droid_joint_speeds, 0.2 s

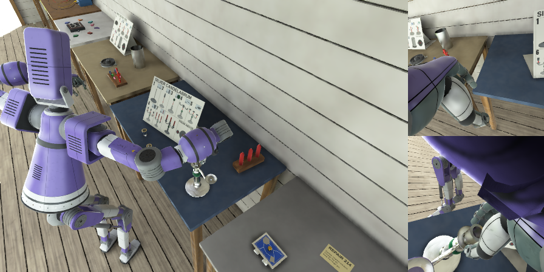R joints 94 104 -66 72 126 -116 -118, 225 -571 210, 0 0 -100, -11 99 0, 42, tips 15 18 124, 24 75 125, 6 76 125, -10 40 66. L joints 66 108 -29 139 92 -50 57, 381 265 252, 4 -34 -94, -100 -9 -1, 37, tips 15 -11 124, 15 -82 125, 6 -44 74, -10 -40 66. Torso joints 444. Base. Camera -386 -907 1035, 65 31 -70, 43 -90 -1

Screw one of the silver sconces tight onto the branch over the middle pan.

[0.01, 0.00, 0.00, 0.00, 0.00, 0.00, 0.01, 0.57, 0.000, 0.005, 0.000, 0.000, -0.005, 0.000, 0.000, 0.000, 0.000, 0.000, 0.000, 0.000, 0.00, -0.01, 0.00, -0.01, 0.00, 0.00, -0.01, 0.62, 0.000, 0.000, 0.000, 0.000, 0.000, 0.000, 0.000, 0.000, 0.000, 0.000, 0.000, 0.000, 0.000, 0.000, 0.000, 0.00]
